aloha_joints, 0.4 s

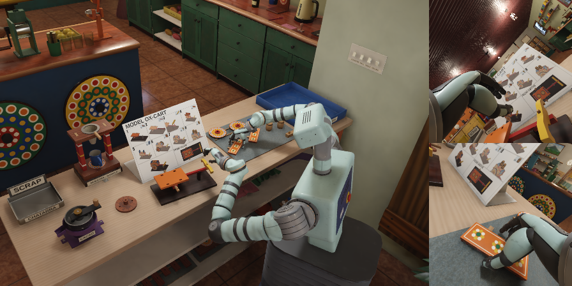R joints 67 83 -78 80 -64 32 165, 585 -398 831, -3 35 -94, 100 9 0, 41, tips 13 2 105, 13 76 106, 5 36 62. L joints 63 20 -51 107 11 -85 89, 577 -68 973, 66 -21 -72, -70 20 -69, 23, tips 13 -22 105, 18 -57 106, 3 -58 105. Torso joints 192. Base. Camera -68 1143 2088, 36 -71 -60, -88 -48 4
[1.102, 0.352, -0.899, 1.869, 0.197, -1.490, 1.549, 0.29, 0.013, -0.022, 0.105, 0.018, -0.057, 0.106, 0.003, -0.058, 0.105, 1.178, 1.444, -1.367, 1.404, -1.122, 0.559, 2.887, 0.51, 0.013, 0.002, 0.105, 0.013, 0.076, 0.106, 0.005, 0.036, 0.062, 0.192, 0.000, 0.000, 0.000]

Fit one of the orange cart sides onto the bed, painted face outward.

[1.101, 0.352, -0.899, 1.870, 0.197, -1.491, 1.549, 0.29, 0.013, -0.022, 0.105, 0.018, -0.057, 0.105, 0.003, -0.058, 0.105, 1.164, 1.429, -1.369, 1.399, -1.120, 0.537, 2.889, 0.45, 0.013, 0.006, 0.105, 0.013, 0.073, 0.106, 0.005, 0.036, 0.062, 0.192, 0.000, 0.000, 0.000]
